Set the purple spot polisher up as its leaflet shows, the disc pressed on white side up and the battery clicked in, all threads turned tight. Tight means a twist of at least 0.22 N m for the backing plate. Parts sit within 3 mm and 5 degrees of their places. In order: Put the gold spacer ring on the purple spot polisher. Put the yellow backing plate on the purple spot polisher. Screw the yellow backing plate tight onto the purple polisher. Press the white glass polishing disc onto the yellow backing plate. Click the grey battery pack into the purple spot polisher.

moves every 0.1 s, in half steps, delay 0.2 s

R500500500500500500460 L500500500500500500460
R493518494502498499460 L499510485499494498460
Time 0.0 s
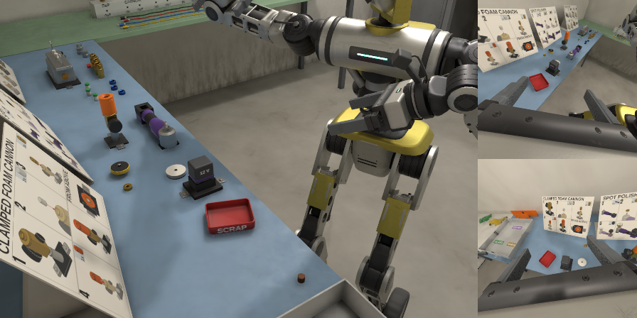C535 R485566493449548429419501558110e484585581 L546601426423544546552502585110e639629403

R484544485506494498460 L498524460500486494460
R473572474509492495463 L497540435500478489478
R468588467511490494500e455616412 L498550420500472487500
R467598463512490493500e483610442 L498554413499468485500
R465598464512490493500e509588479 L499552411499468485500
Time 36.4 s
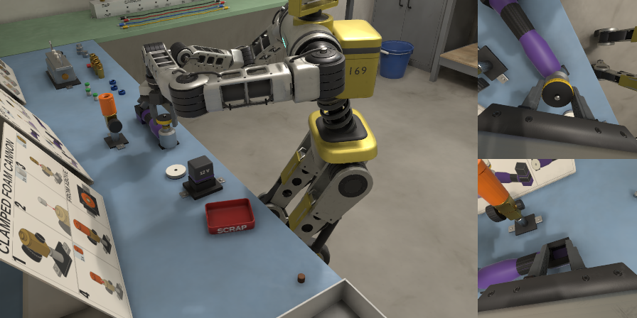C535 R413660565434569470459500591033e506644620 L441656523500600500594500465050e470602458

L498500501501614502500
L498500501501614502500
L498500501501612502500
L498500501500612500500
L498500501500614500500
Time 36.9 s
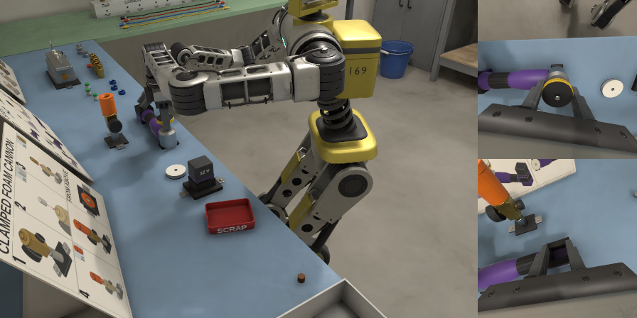C535 R413660565434569470459500591033e506644620 L441656523500600500517500401050e470601458

L498500501500614500500
L498500501500606500500
L498500501500566500500
L498500501500524500500
L498500501500504500500
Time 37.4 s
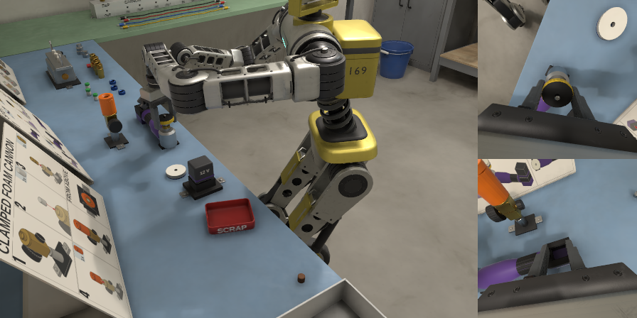C535 R413660565434569470459500591033e506644620 L441656523500600500425500434050e470600457

hold
L498500501500492500514
L498500501500454500500
L498500501500412500500
L498502501500392500500
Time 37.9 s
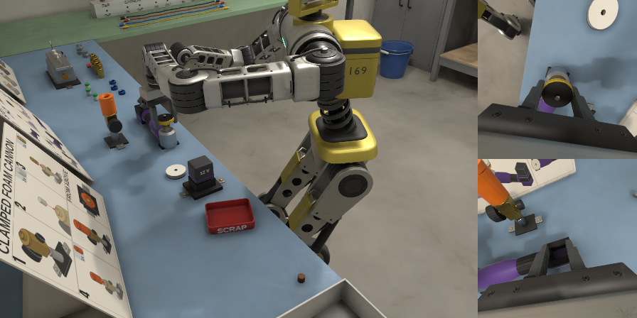C535 R413660565434569470459500591033e506644620 L441656523500600500420500440059e470600457

L498502501500388500500
L500502500502388499500
L500502500502388499500
L498502501500386500500
L498500501500386500500
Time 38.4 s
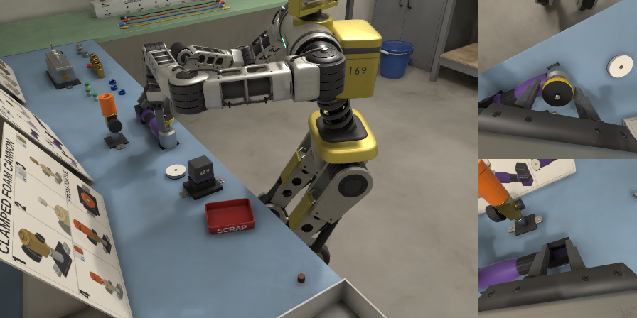C535 R413660565434569470459500591033e506644620 L441656523500600500499500400064e470600457

L498500501500388500500
L497502499500388500500
L498502501502386499500
L498502501502386499500
L500502500500388500500e501512502
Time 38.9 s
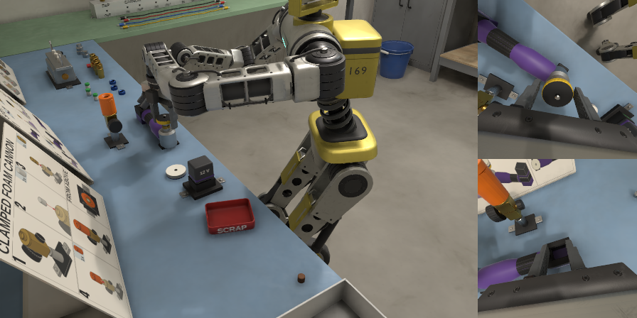C535 R413660565434569470459500591033e506644620 L440656523499600500585501448064e470601458

L500502500499388498500
L498502501500388500500
L498500501500386500500
L499500503500386500500
L498502501500388500500
